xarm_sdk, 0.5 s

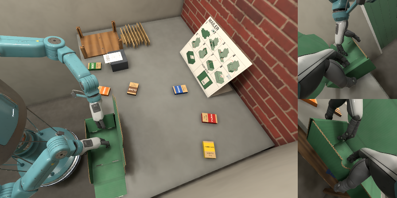R 522 -134 800, -4 -9 -100, 94 32 -6, 88, tips 16 -3 124, 21 100 125, 4 101 125. L 544 4 831, -1 0 -100, -27 96 0, 48, tips 16 -18 124, 21 -79 125, 4 -82 125. Base. Camera 730 -331 1617, 10 49 -87, 99 -11 5
right.set_servo_cartesian([522.1, -133.6, 799.9, -176.4, 4.0, 109.2])
right.set_gripper_position(779)
right.move_thumb(16.3, -2.7, 124.2)
right.move_index(20.8, 100.0, 125.1)
right.move_middle(4.1, 100.6, 125.0)
left.set_servo_cartesian([544.5, 3.6, 830.8, -179.9, -0.5, -164.1])
left.set_gripper_position(421)
left.move_thumb(15.7, -18.1, 123.9)
left.move_index(20.9, -79.0, 125.1)
left.move_middle(4.0, -82.1, 124.9)
base.move(0.0, 0.0, 0.0)

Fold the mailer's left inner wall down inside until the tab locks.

right.set_servo_cartesian([520.4, -134.7, 790.0, -174.0, 3.7, 109.4])
right.set_gripper_position(785)
right.move_thumb(15.3, -2.7, 124.2)
right.move_index(20.7, 100.2, 125.0)
right.move_middle(5.0, 102.4, 126.3)
left.set_servo_cartesian([550.5, 6.1, 809.3, -181.1, -0.1, -171.6])
left.set_gripper_position(354)
left.move_thumb(15.7, -21.4, 123.8)
left.move_index(21.0, -76.0, 125.1)
left.move_middle(4.0, -77.1, 124.9)
base.move(0.1, 0.1, 0.0)
